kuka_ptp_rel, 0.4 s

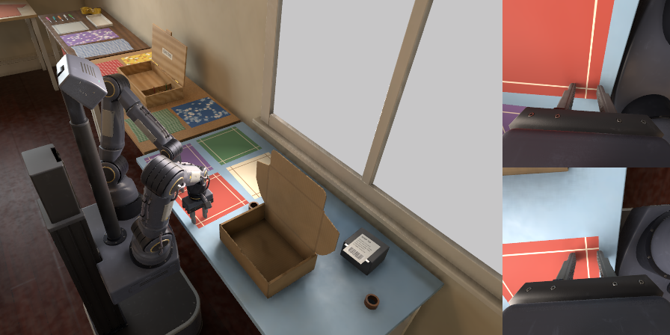R joints -2 5 23 136 -26 51 131, 267 -149 13, 0 0 -100, -100 -3 0, 40. L joints -35 20 11 128 -23 50 -24, 261 34 13, 0 0 -100, -100 -4 0, 40. Torso joints 344. Base. Camera -163 -1043 1070, 47 62 -63, 81 -58 3

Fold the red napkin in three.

R: PTP_REL {A1 0.01, A2 0.19, A3 -0.06, A4 -0.05, A5 -0.12, A6 -0.06, A7 0.13}
R: GRIP(33.1)
L: PTP_REL {A1 -0.04, A2 0.12, A3 -0.05, A4 0.13, A5 -0.18, A6 -0.32, A7 0.14}
L: GRIP(27.5)
